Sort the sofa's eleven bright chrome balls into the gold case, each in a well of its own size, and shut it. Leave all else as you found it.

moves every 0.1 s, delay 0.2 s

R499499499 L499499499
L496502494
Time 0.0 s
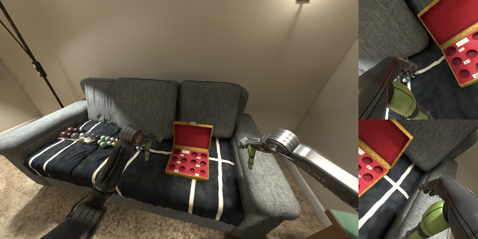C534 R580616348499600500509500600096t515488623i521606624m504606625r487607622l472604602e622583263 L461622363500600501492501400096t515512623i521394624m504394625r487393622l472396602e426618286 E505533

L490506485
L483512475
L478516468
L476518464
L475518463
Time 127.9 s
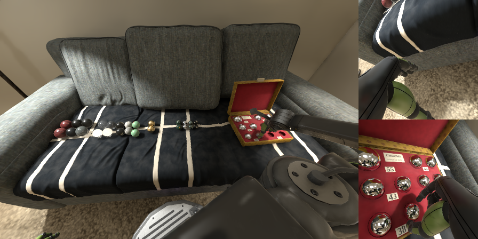C545 R612627355500600500565500576027t515518625i515575625m506545563r490543556l478542551e623549271 L393652242500600501550501413096t515512623i521394624m504394625r487393622l472396602e435607151 E470545

R454489515500502500500t500507499i500493499m500499510r500498509l501497508
R450498516500502500500t500503500i500497500m500500506r500500506
R449503516500502499500t501509499i501492499m500500501r500501501l500500501
R449504516500502499500t500499500i500502500m500500501r500500501l500500501
R449504517500502500500
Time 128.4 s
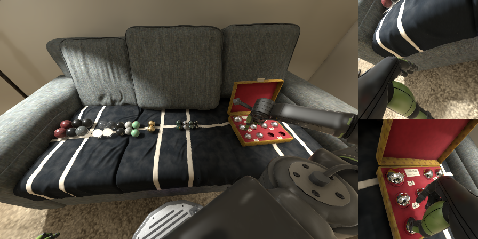C545 R589622362500600501567500574019t515523624i515570625m506543574r490540565l479539559e620552288 L393652242500600501550501413096t515512623i521394624m504394625r487393622l472396602e435607151 E470545

R449504517
R449504516500501500500
R449504516499502500500
R449504516
R449504516500501500500e461505539
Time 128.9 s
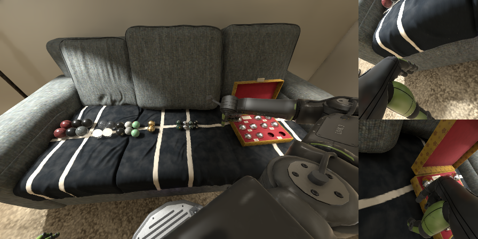C545 R561625371500600500569500572022t515521624i515573625m506543574r490540566l479539560e605557314 L393652242500600501550501413096t515512623i521394624m504394625r487393622l472396602e435607151 E470545

R450504516500502500500
R449503517501502500500
R449504516500502500500
R450504516500502500500
R451506515
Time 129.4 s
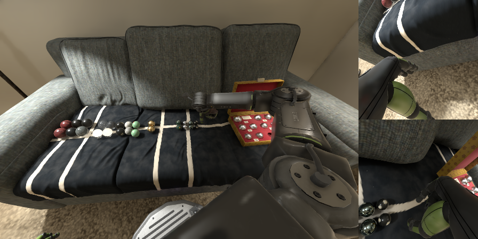C545 R533628380500600500572500570022t515521624i515573625m506543574r490540566l479539560e582561332 L393652241500600501550501413096t515512623i521394624m504394625r487393622l472396602e436607151 E470545

R454508514500501500500
R462507512
R472505509
R485502505501500500500
hold
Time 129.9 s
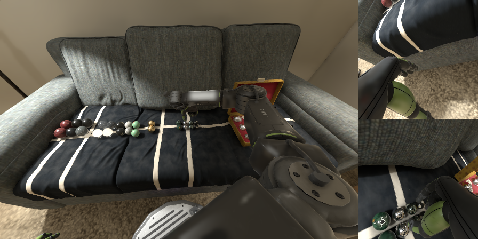C545 R511631387500600499573500568022t515521624i515573625m506543574r490540566l479539560e560565340 L393652241500600501550501413096t515512623i521394624m504394625r487393622l472396602e436607151 E470545

hold
hold
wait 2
R501500501
hold
R500500500
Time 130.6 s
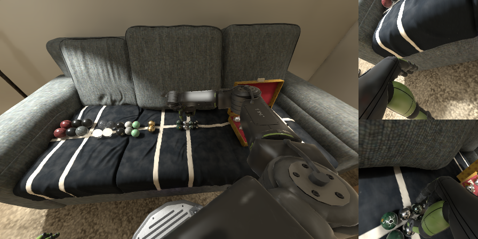C545 R510631388500600500573500568022t515521624i515573625m506543574r490540566l479539560e559565340 L393652241500600501550501413096t515512623i521394624m504394625r487393622l472396602e436607151 E470545

hold
hold
R499508500
R498517500499501500500
R498519501
R499517501
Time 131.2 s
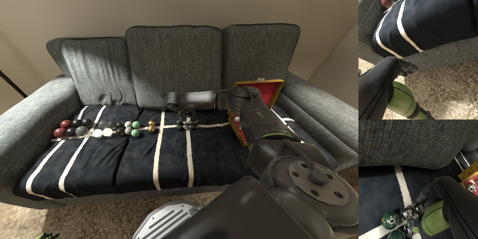C545 R510635388500600500574500568022t515521624i515573625m506543574r490540566l479539560e558566340 L393652241500600501550501413096t515512623i521394624m504394625r487393622l472396602e436607151 E470545

R500515500
R500513500
R500507500
hold
R500500500
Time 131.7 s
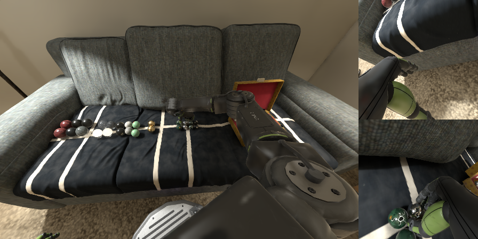C545 R510643388500600499574500567022t515521624i515573625m506543574r490540566l479539560e556570340 L393652241500600501550501413096t515512623i521394624m504394625r487393622l472396602e436607151 E470545

Rt500504500i500496500
hold
Rt500504500
Rt500503500i500497500
Rt500506499i500494499m500500499l500500499
Rt502520494i503480494m500500497r500500497l501500498
Rt503532487i505468487l501500497
